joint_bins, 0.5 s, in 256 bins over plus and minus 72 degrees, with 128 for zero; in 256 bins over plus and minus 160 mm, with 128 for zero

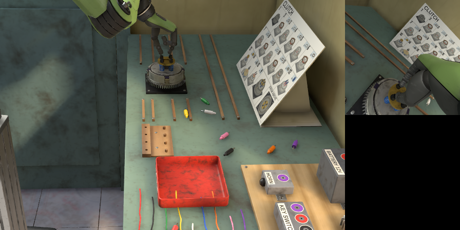R joints -3 40 91 -85 79, 387 -512 121, -8 -6 -99, 21 -98 4, 6, tips 15 32 124, 15 62 125, 6 44 72, -10 40 66. Torso joints 917. Base. Camera -1140 -619 814, 85 4 -53, 7 -100 3

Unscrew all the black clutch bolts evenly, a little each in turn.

157 116 96 89 200 14 128 128 128 128 128 128 128 128 129 128 128 128 128 128 128 128
